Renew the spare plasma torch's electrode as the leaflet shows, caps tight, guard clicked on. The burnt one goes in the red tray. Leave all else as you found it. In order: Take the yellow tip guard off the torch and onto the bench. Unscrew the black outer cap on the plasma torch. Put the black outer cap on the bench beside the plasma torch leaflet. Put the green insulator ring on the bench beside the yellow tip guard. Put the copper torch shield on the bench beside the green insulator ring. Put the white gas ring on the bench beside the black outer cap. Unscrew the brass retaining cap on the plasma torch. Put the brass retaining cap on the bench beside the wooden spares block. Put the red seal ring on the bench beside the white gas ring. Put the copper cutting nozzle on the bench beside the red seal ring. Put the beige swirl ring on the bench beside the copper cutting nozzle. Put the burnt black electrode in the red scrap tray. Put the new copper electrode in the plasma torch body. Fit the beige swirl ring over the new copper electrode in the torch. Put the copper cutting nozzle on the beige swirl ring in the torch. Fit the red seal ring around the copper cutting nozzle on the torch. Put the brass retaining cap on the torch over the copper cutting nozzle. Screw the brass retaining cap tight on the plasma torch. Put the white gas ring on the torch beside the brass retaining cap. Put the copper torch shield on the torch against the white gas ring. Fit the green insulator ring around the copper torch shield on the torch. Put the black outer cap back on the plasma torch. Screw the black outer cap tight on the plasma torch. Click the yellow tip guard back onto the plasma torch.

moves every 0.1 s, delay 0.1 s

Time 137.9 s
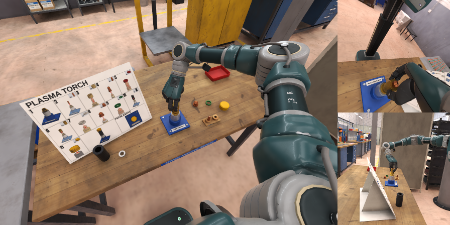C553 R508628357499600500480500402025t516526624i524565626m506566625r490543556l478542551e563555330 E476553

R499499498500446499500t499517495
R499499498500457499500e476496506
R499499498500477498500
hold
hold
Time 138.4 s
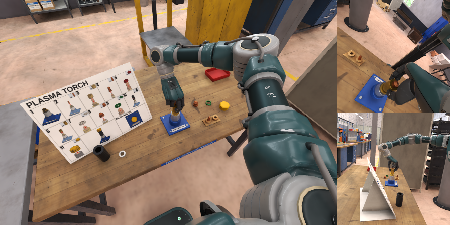C553 R508629357500600499546499411025t516526624i524565626m506566625r490543556l478542551e553554332 E476553

Rt499513497i498492498m500495498
R499499498500501500500t500504499i499497499m500498499
R499499498500503500500t500499500i500501500m500501500
R499499498500508500500t500499500i500501500m500501500
R499499498501521499500t500498500i500502500m500502500
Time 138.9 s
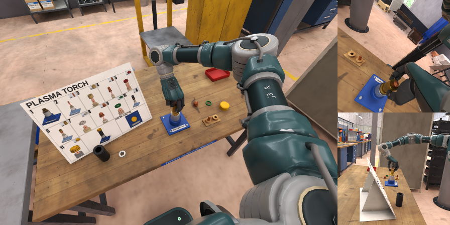C553 R508629357500600499543499410028t516524624i524567626m506567625r490543556l478542551e554554332 E476553

R500500498501535499500t500498500i500502500m500502500
R501500499501546500500t500495500i500507500m500506500r500499501l500499501e525506494
R501500499500552500500t500495500i500507499r500497503
R500499498500555500500t499497500i500505499m500504500r500498506l501498505e539500486
R500499498501556500500m500502500l501499504
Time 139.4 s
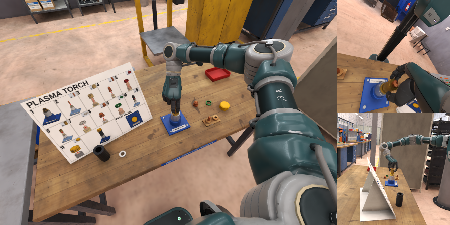C553 R508629357501600499473500404039t516519624i524574625m506573625r490540558l478541552e568557328 E476553

R500499499501556500500r500500503l501498504
R500500498501556501500r500500502l500500504e547497474
R500499498501557501500i499499500r500500502l500500504
R500499498501555500500r500500502
R499499499501548500500r500500502
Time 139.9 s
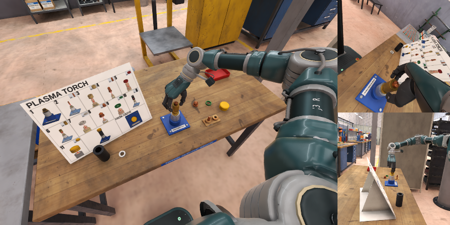C553 R508629357501600499404501471040t515519624i524575625m506574625r490540564l479539559e589554316 E476553

R499499499501541500500r500500502
R499499499501537500500
R499500498501534500500
R499499497501532500500e505490494
R499499498501531500500
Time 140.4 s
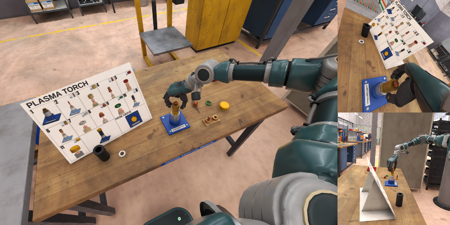C553 R508629357501600499406501534040t515519624i523574625m506574625r490540566l479539560e596552310 E476553

R499499498501532500500
R499500498501534500500
R499499499501536500500
R499499500501539500500
R498499500501546500500
